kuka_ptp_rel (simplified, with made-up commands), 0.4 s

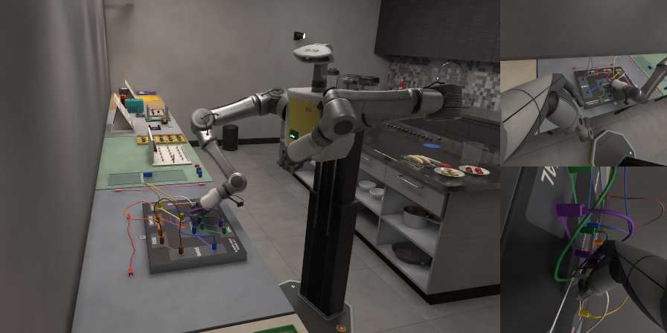R joints 76 27 -121 108 15 -94 77, 594 -103 55, 38 -69 -61, 85 52 -5, 0, tips 18 39 122, 19 62 123, 7 49 68, -11 46 60. L joints 94 108 -88 117 139 -61 20, 465 372 403, -42 -54 -73, -90 29 31, 14, tips 16 -29 122, 18 -72 124, 7 -47 80, -11 -43 71. Torso joints 846. Base. Camera 1185 1221 759, -52 -79 -32, -84 53 4

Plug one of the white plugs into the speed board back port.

R: PTP_REL {A1 -0.31, A2 -0.13, A3 -0.13, A4 -0.28, A5 -0.22, A6 0.05, A7 0.10}
R: GRIP(8.9)
R: SET_thumb({thumb_x -6.0, thumb_y -40.9, thumb_z 17.2})
R: SET_index({index_x -8.4, index_y 42.1, index_z 24.4})
R: SET_middle({middle_x 0.0, middle_y -1.9, middle_z 11.8})
R: SET_ring({ring_x 0.0, ring_y -0.5, ring_z 8.3})
L: PTP_REL {A1 -0.01, A2 -0.06, A3 -0.01, A4 -0.05, A5 0.00, A6 0.00, A7 0.00}
